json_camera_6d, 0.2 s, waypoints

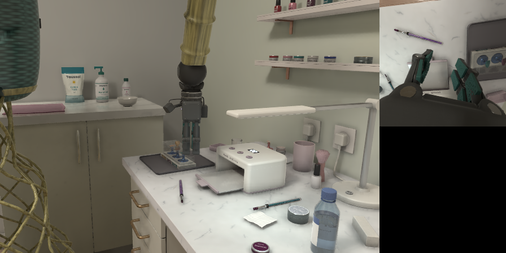R 3 62 1008, -1 97 23, -4 -23 97, 55. Camera 394, 1 -98 -22
{"arm": {"position": [0.003, 0.062, 1.008], "rotation": [-0.999, -0.004, -0.041, -0.039, -0.226, 0.973], "gripper": 0.055}}

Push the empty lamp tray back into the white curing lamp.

{"arm": {"position": [0.013, 0.080, 0.970], "rotation": [-0.958, 0.054, -0.283, -0.288, -0.214, 0.934], "gripper": 0.058}}
